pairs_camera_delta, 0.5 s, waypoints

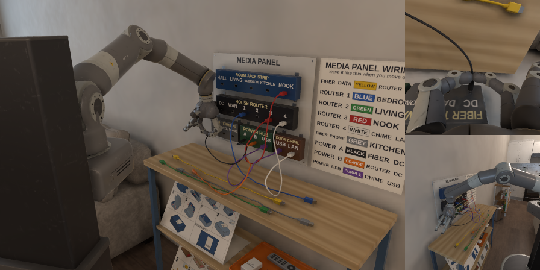R 29 2 1468, 8 90 44, -72 -25 64, 0, tips 0 -11 158, 30 124 158, 0 9 160, -30 126 155. Base. Camera 582, -3 -95 -33

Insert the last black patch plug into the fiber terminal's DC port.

position x=+2 y=+1 z=+2 thumb thumb_x=+0 thumb_y=+13 thumb_z=-10 index index_x=+0 index_y=+3 index_z=-3 middle middle_x=+0 middle_y=-22 middle_z=-16 ring ring_x=+0 ring_y=-1 ring_z=+0 | base forward=+0 left=+0 turn_left=+0.0
